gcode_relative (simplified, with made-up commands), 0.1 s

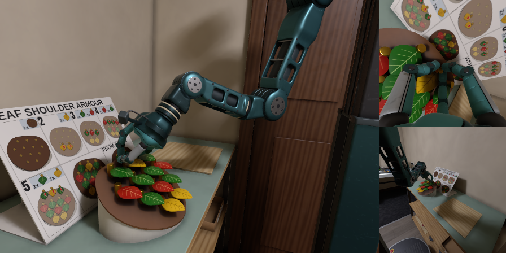R 469 343 149, 73 4 -68, 38 -85 36, 7, tips 0 -16 151, 5 3 151, -12 7 151. Base. Camera 99 794 356, 38 -90 -22, -92 -40 5

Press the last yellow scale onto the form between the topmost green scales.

G91 G1 X0.1 Y0.1 Z5.0 A0.0 B0.0 C0.0 S0.0
